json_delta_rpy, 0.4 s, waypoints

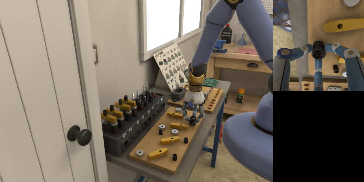R 382 -58 59, 0 -1 -100, 91 -41 0, 31, tips 0 -23 147, 21 12 146, -21 12 146. Base. Camera 141 823 594, 49 -77 -40, -85 -52 -3

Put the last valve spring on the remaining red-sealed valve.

{"arm": {"position": {"x": 0.0, "y": 0.0, "z": 0.3}, "rotation": {"roll": 0.0, "pitch": -0.1, "yaw": 0.6}, "grip": 0.07, "thumb": {"thumb_x": 0.0, "thumb_y": 16.8, "thumb_z": -7.3}, "index": {"index_x": -20.5, "index_y": -11.6, "index_z": -10.2}, "middle": {"middle_x": 20.7, "middle_y": -11.8, "middle_z": -10.3}}, "base": {"forward": 0.4, "left": -0.2, "turn_left": 0.0}}
